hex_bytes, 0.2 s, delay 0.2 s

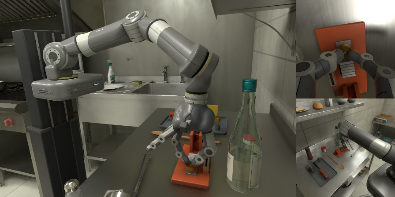R 110 328 527, -6 100 3, -86 -7 51, 7, tips 0 -16 175, 30 125 157, 0 15 178, -30 125 157. Camera 389, -1 25 97, 100 5 0

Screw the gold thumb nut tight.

8038057B38047FF819F0A800800800800800800800800800800800800
